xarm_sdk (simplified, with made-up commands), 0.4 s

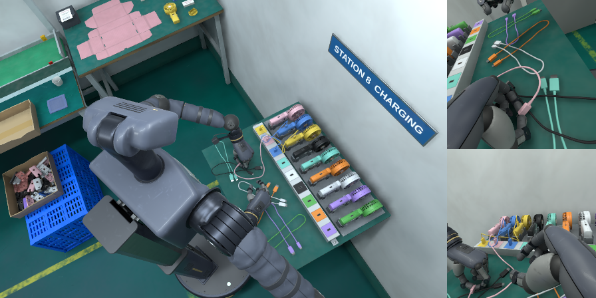R 300 -110 121, 48 66 -58, 88 -39 29, 8, tips 16 30 125, 16 63 126, 7 44 74, -10 41 66, -21 39 59. L 367 35 -4, -23 3 -97, 14 99 0, 0, tips 17 -36 106, 19 -54 108, 6 -44 67, -10 -40 60, -21 -40 54. Base. Camera 19 -386 1224, 26 39 -88, 65 -75 -14
right.set_servo_cartesian([299.6, -110.3, 120.7, 153.2, -49.6, 87.3])
right.set_gripper_position(74)
right.move_thumb(15.5, 29.9, 124.6)
right.move_index(15.6, 62.8, 125.7)
right.move_middle(6.5, 43.7, 74.1)
right.move_ring(-9.7, 40.6, 65.8)
right.move_little(-20.8, 38.8, 59.2)
left.set_servo_cartesian([367.0, 35.4, -4.2, 179.9, -13.5, 171.9])
left.set_gripper_position(0)
left.move_thumb(17.2, -35.6, 105.8)
left.move_index(18.8, -54.4, 107.8)
left.move_middle(6.3, -43.9, 67.1)
left.move_ring(-10.0, -40.4, 59.8)
left.move_little(-21.2, -40.3, 54.0)
base.move(0.0, 0.0, 0.0)

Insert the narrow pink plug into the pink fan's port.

right.set_servo_cartesian([316.6, -86.9, 129.9, 145.9, -37.8, 99.2])
right.move_thumb(15.4, 30.1, 124.3)
right.move_index(15.5, 63.2, 125.8)
right.move_middle(6.5, 43.9, 73.7)
right.move_ring(-9.7, 40.6, 65.3)
right.move_little(-20.6, 38.8, 59.0)
left.set_servo_cartesian([371.6, 34.6, 26.0, 182.2, -15.7, 174.6])
left.move_thumb(18.1, -42.6, 102.8)
left.move_index(19.9, -48.1, 104.2)
left.move_middle(6.3, -44.2, 63.7)
left.move_ring(-9.9, -41.9, 56.7)
left.move_little(-21.3, -41.5, 51.8)
